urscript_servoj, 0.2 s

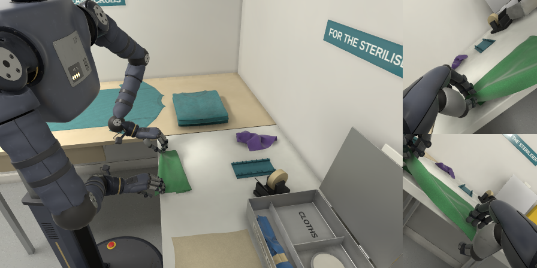R joints 20 10 -118 78 -59 -80 118, 261 62 849, 51 20 -83, 78 31 55, 41, tips 15 19 124, 21 75 125, 4 75 125, -12 76 122, -28 78 109. L joints 22 54 -118 107 -56 -87 134, 250 266 892, 41 4 -91, -91 -8 -42, 1, tips 16 -41 123, 21 -56 124, 4 -57 125, -13 -52 122, -28 -54 109. Torso joints 937. Base. Camera 496 -663 1611, -6 83 -56, 100 6 -1
servoj([0.3436, 0.1803, -2.0554, 1.3538, -1.0213, -1.3916, 2.0594]) # right
rq_move(145) # right
set_thumb([0.015, 0.019, 0.124]) # right
set_index([0.021, 0.075, 0.125]) # right
set_middle([0.004, 0.075, 0.125]) # right
set_ring([-0.012, 0.076, 0.122]) # right
set_little([-0.028, 0.078, 0.109]) # right
servoj([0.3863, 0.9368, -2.0606, 1.8664, -0.9782, -1.5201, 2.3460]) # left
rq_move(253) # left
set_thumb([0.016, -0.041, 0.123]) # left
set_index([0.021, -0.056, 0.124]) # left
set_middle([0.004, -0.057, 0.125]) # left
set_ring([-0.013, -0.052, 0.122]) # left
set_little([-0.028, -0.054, 0.109]) # left
set_torso([0.937])
set_base([0.000, 0.000, 0.0000])

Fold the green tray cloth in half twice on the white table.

servoj([0.3403, 0.1769, -2.0580, 1.3409, -1.0350, -1.3954, 2.0712]) # right
rq_move(144) # right
set_thumb([0.015, 0.018, 0.124]) # right
servoj([0.3816, 0.9319, -2.0596, 1.8583, -0.9840, -1.5267, 2.3482]) # left
rq_move(255) # left
set_thumb([0.016, -0.043, 0.122]) # left
set_index([0.021, -0.053, 0.124]) # left
